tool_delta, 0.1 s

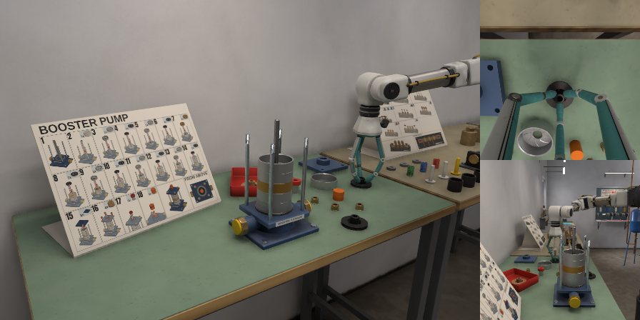R 392 435 1169, 0 100 0, 5 0 -100, 17, tips 0 -15 199, 12 7 199, -14 8 199. Camera 458, 0 31 95, 100 -1 0

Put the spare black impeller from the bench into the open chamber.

R500500500500500500484t500508498i490494496m510494496
